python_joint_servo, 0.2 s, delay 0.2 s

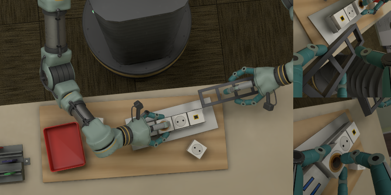R joints 47 17 -31 83 117 -104 39, 544 4 86, -6 82 -57, 85 34 41, 29, tips 0 -30 146, 5 3 137, -27 17 146. L joints 40 49 -20 100 -113 109 -87, 478 230 130, 6 -75 -65, 3 -65 76, 58, tips 0 34 147, 33 -19 147, -34 -20 147. Torso joints 317. Base. Camera 556 -69 1354, -9 2 -100, 19 98 1
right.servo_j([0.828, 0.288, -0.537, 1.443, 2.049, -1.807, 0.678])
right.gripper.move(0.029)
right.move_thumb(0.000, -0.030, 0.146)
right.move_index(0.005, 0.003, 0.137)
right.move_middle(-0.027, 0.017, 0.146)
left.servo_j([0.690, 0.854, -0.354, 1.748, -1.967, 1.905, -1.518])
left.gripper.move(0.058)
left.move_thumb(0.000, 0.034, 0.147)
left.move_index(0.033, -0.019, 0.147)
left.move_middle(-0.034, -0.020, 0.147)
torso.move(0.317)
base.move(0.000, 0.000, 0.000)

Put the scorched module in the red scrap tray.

right.servo_j([0.870, 0.304, -0.549, 1.465, 2.083, -1.813, 0.725])
right.gripper.move(0.013)
right.move_thumb(0.000, -0.009, 0.138)
right.move_middle(-0.003, -0.002, 0.134)
left.servo_j([0.690, 0.854, -0.355, 1.747, -1.967, 1.905, -1.518])
left.gripper.move(0.043)
left.move_index(-0.012, -0.014, 0.127)
left.move_middle(0.011, -0.014, 0.127)
